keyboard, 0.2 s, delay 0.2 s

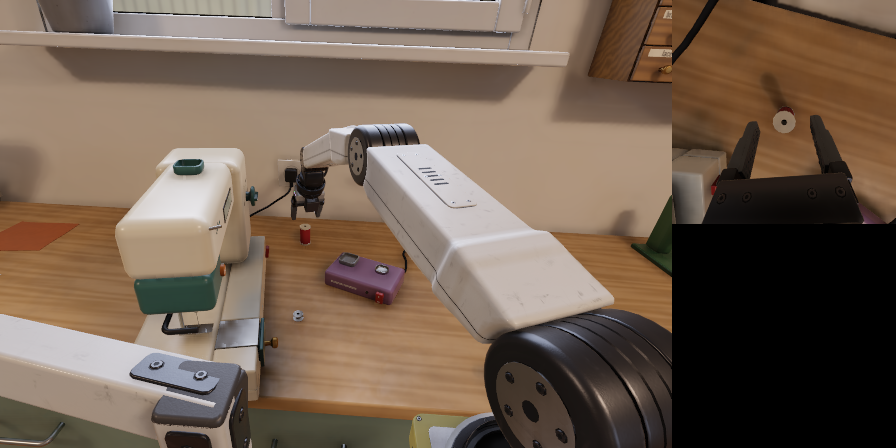R -66 398 830, -14 91 40, 95 0 32, 54. Camera 1348, 2 46 89, 100 -3 0

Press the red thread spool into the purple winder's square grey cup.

> a1 f11 s1
